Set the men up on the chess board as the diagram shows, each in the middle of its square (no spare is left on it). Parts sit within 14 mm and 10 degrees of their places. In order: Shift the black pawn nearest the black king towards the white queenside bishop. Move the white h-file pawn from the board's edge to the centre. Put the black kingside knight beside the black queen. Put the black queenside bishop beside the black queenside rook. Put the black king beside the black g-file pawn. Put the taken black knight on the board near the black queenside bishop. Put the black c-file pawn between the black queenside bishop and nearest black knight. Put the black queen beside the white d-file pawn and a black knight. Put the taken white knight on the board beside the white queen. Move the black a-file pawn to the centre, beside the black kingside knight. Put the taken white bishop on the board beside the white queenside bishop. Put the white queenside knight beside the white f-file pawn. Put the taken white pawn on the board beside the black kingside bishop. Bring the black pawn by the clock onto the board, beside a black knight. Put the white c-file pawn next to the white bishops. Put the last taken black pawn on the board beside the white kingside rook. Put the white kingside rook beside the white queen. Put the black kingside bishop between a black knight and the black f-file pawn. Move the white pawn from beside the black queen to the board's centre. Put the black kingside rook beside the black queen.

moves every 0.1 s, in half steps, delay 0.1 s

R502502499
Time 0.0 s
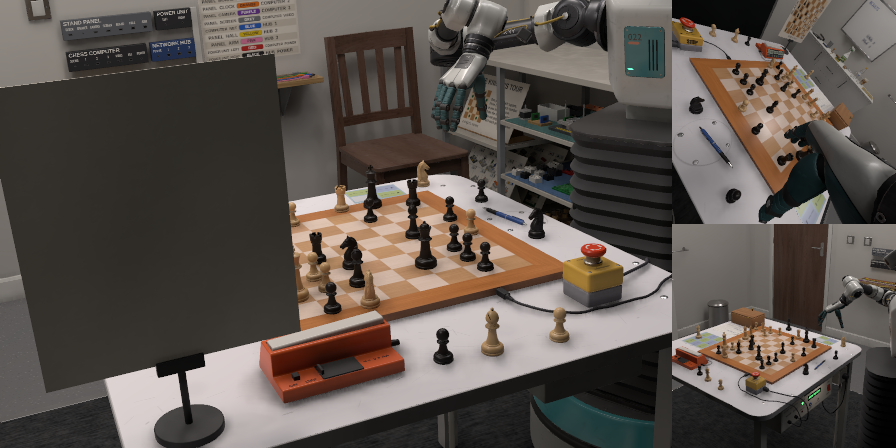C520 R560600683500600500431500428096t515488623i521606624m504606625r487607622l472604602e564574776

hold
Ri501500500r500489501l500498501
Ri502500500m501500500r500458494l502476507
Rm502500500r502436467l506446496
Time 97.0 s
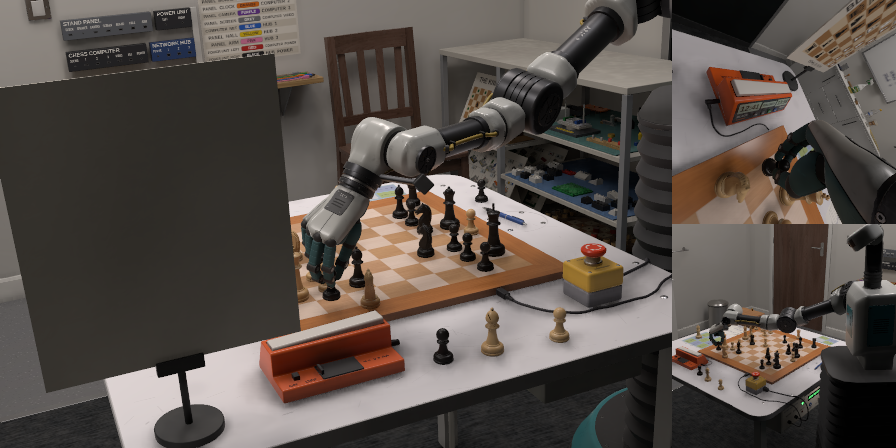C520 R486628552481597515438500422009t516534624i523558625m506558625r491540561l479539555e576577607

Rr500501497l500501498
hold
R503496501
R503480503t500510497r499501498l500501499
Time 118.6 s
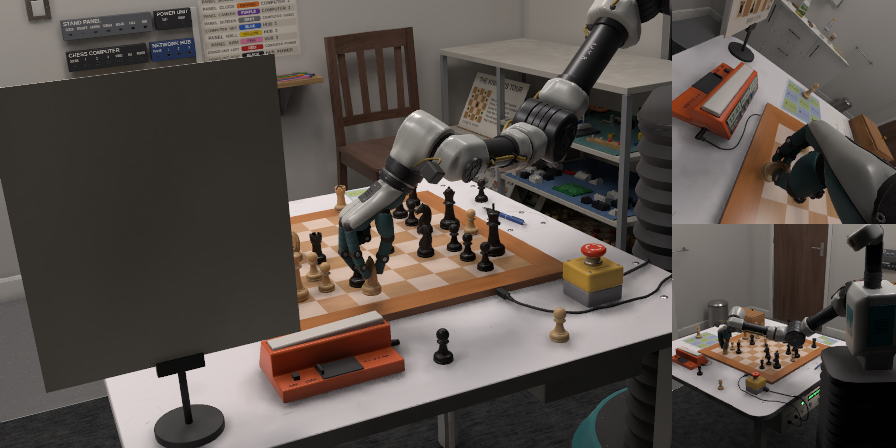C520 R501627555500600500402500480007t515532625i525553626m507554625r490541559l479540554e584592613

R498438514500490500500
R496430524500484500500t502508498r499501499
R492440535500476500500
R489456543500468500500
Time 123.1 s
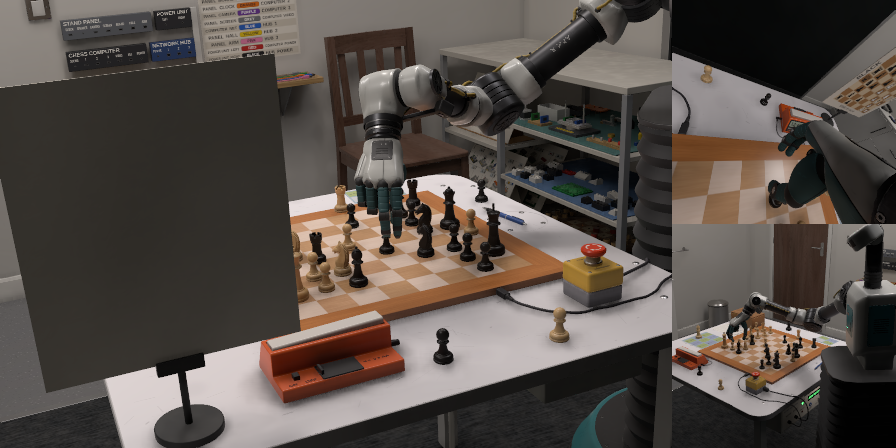C520 R514615568500600500489500401044t515517624i523576625m506576625r490540566l478539559e568587648

R585500431499464498500
R584500433500464500500
R585500431500462500500
R584500433500464500500
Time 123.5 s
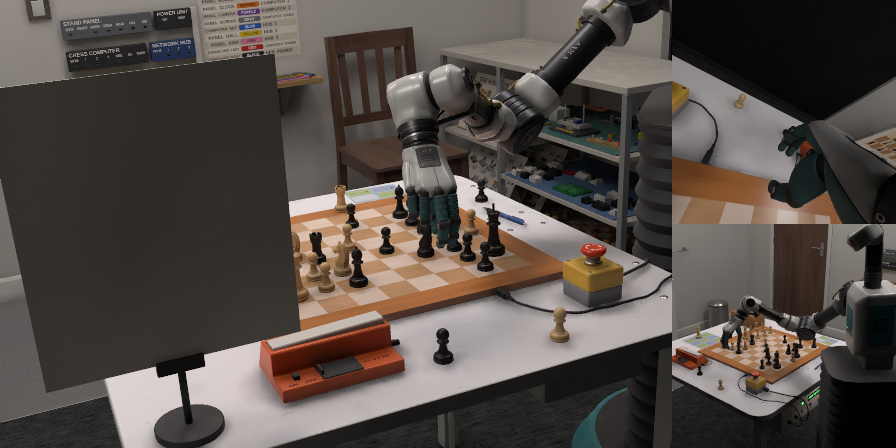C520 R534615551500600500519500402044t515517624i523576625m506576625r490540566l478539560e578593629

R584502433500464500500
R584504433500464500500
R584510433500464500500
R584520433500464500500
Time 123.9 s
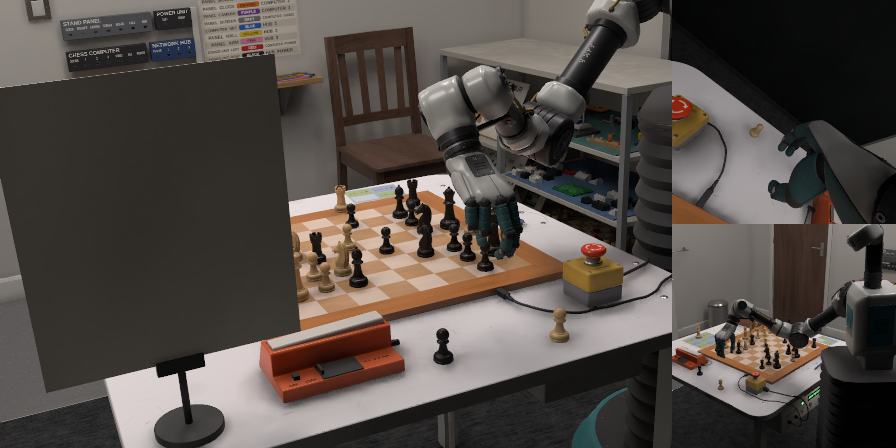C520 R552615536500600500545500411044t515517624i523576625m506576625r490540566l478539560e588594611

R576536439500468500500
R566550448500472500500
R544552467500482500500
R522542486500490500500
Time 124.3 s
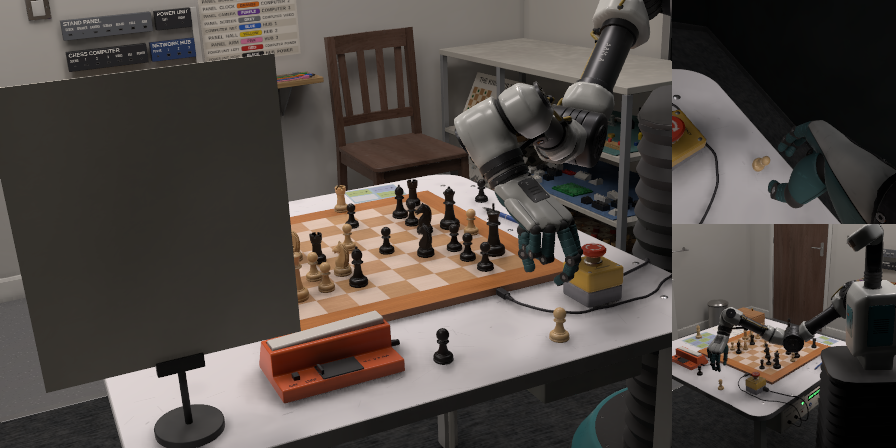C520 R566622525500600500563500422044t515517624i523576625m506576625r490540566l478539560e596593601

R507530497
R504520498
hold
R503504501
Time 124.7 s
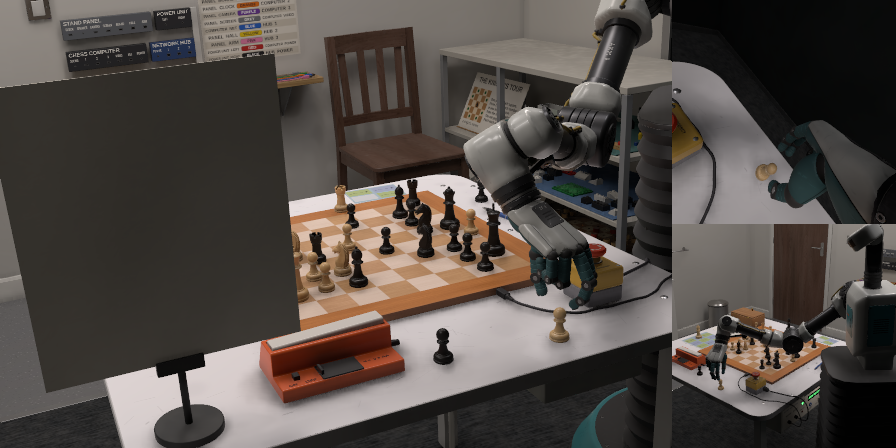C520 R568629523500600500566500425044t515517624i523576625m506576625r490540566l478539560e598592600

hold
hold
R500514500t500505500i500495500m500495500
R501528502
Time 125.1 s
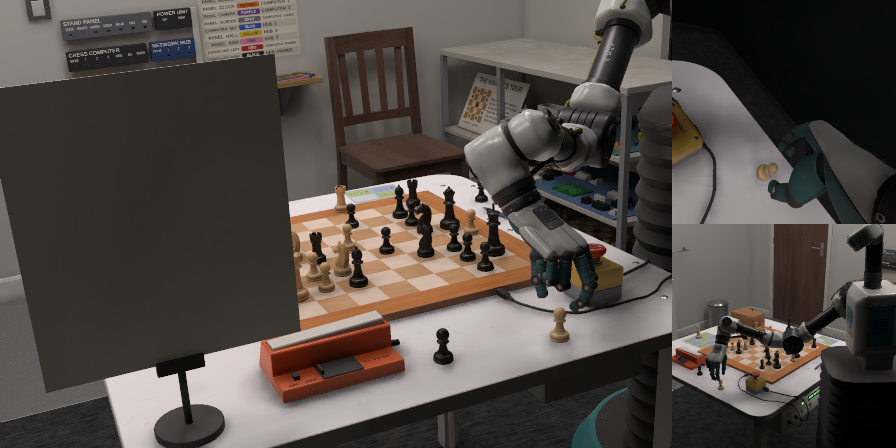C520 R568630523500600500566500425044t515517624i523576625m506576625r490540566l478539560e598593600

R503530501
R503524501t500504500i500495500m500495500
R503516501t500503500
R503512501t500503500i500495500m500495500
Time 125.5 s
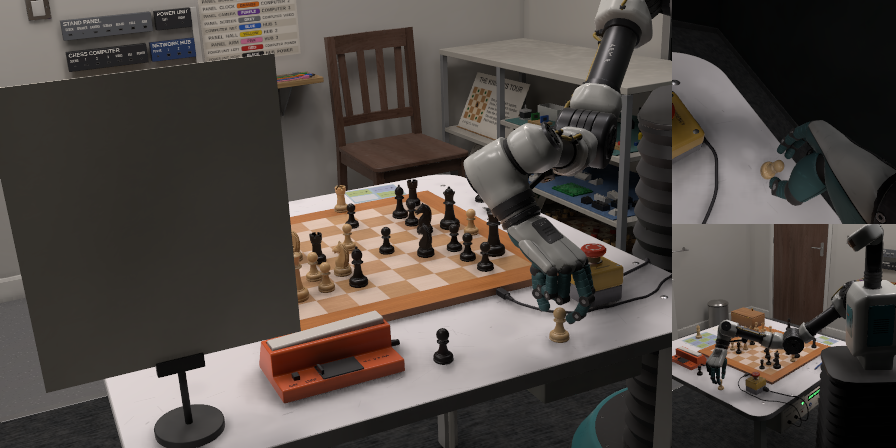C520 R568635523500600500566500425034t515522624i523571625m506571625r490540566l478539560e599593600

R503508501t500504500i500495500m500495500
Rt500504500i500495500m500495500
R503502501t500504500i500495500m500495500
R502502499t500504500i500495500m500495500
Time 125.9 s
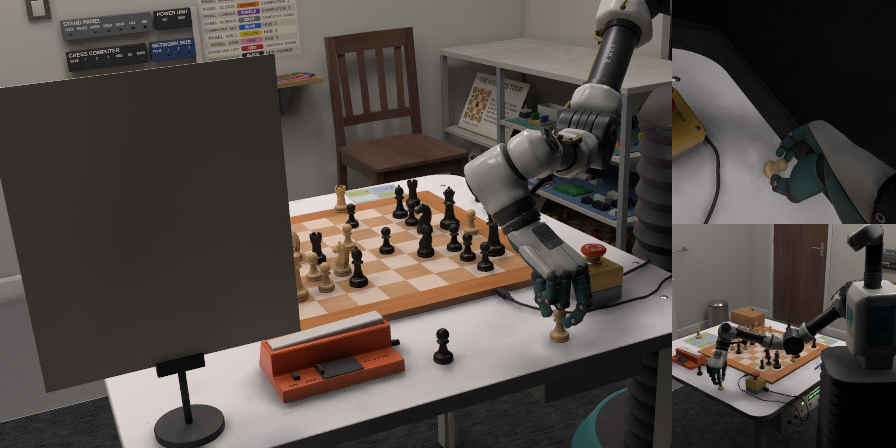C520 R568637523500600500566500425023t515526624i523564625m506565625r490540566l478539560e599593600

Rt500504500i500495500m500495500
Rt500504500i500495500m500495500
Rt500504500i500496500m500496500
Rt500504500
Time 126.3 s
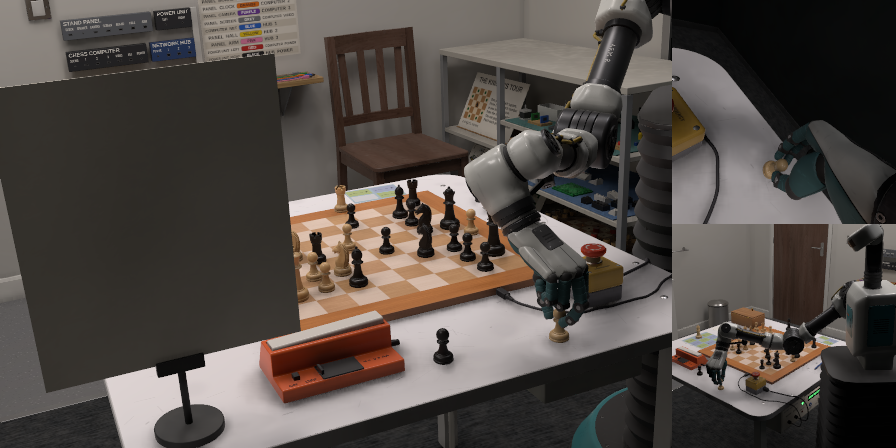C520 R568637523500600500566500425012t515531624i524558626m506558625r490540566l478539560e599593600

R503498501t500503499m500499499
R503494501t501508497i499496498m500497498r500501498l501500498
R501486502t501512496i499494497m500495497r500500497
R501478502l501500497
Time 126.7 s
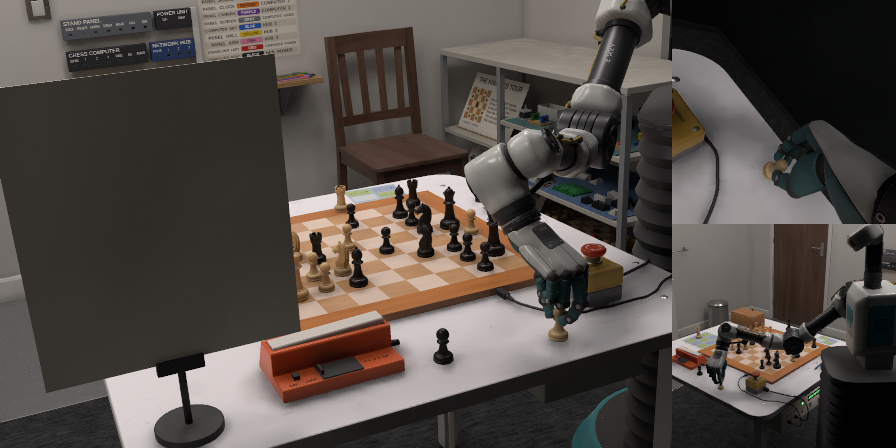C520 R568637523500600500566500425011t515532624i524557626m506557625r490540566l479539559e599593600

R503478501t501512497i499494498m500494498r500500497l501500497
R503482501t501511497r500500497
R502490499r500500497l500500498
Rr500500497l500500498
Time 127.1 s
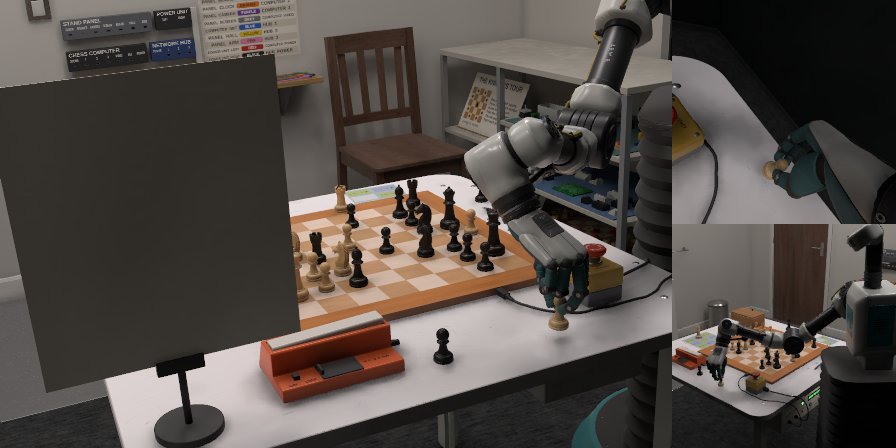C520 R568632523500600500566500425009t515533624i524557625m507557625r490540562l479539556e599593600

hold
Rr500501497l500501498
R499500503
R487494510500506500500
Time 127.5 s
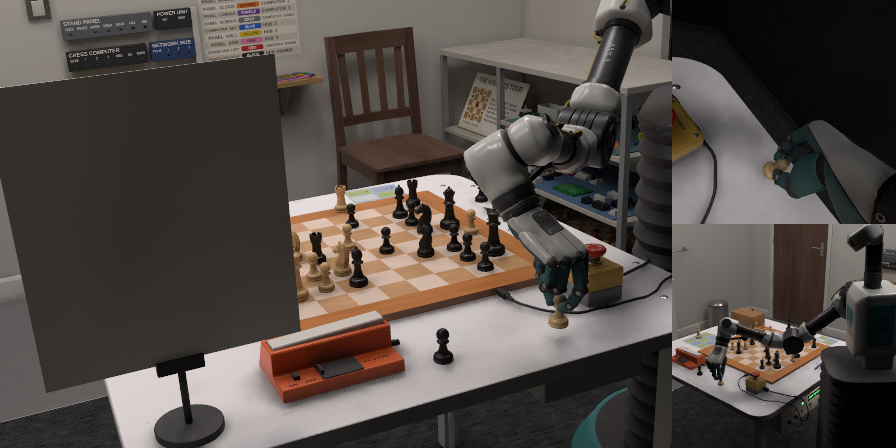C520 R568632523500600500566500425009t515533624i524557625m507557625r490541558l479540553e598593600

R470488520500514500500m499494497r500501498l500501499
R449490532500524500500
R435494541500530500500
R424496545500534500500r499501499l500501499
